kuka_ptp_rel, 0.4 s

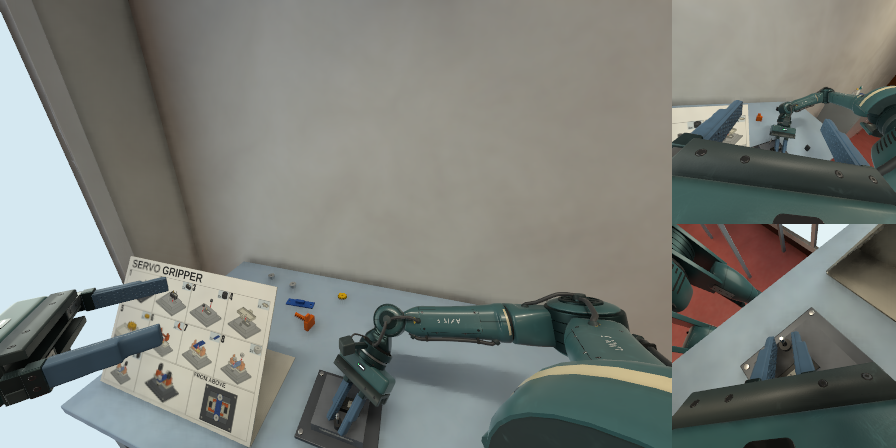R joints 45 67 -71 112 -69 58 -78, 329 -170 848, -18 69 -70, 97 25 0, 22. L joints 37 38 -20 121 -70 57 -25, 400 49 1164, 9 -99 -7, -99 -9 12, 110. Torso joints 396. Base. Camera 111 -44 1361, 81 -44 -39, -48 -88 0

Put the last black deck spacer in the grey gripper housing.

R: PTP_REL {A1 4.64, A2 3.29, A3 4.48, A4 -0.83, A5 5.25, A6 6.19, A7 2.15}
R: GRIP(24.6)
